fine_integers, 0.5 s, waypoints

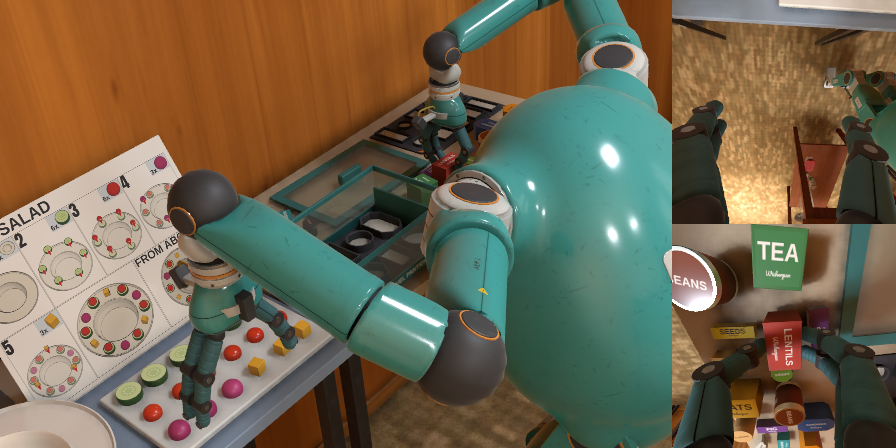R 397 -211 57, 0 0 -100, 100 -8 0, 33, tips 0 -25 145, 12 24 146, -12 24 146. L 105 577 254, 0 0 -100, -1 -100 0, 126, tips 0 75 145, 12 -74 147, -12 -74 147. Base. Camera -556 1028 960, 60 -58 -55, -74 -66 -12
39671,-21053,5749,23095,21232,22,3255,0,-2537,14484,1152,2425,14625,-1151,2430,14626,10479,57706,25374,31381,-129,-72,12610,0,7514,14545,1151,-7405,14655,-1152,-7405,14655,0,0,0

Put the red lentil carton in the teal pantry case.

38195,-15497,15351,19130,24882,30,1800,0,-989,13990,1152,1112,14276,-1152,1117,14276,10460,57722,25367,31380,-128,-69,12610,0,7515,14544,1152,-7409,14653,-1152,-7408,14653,-3,-14,1
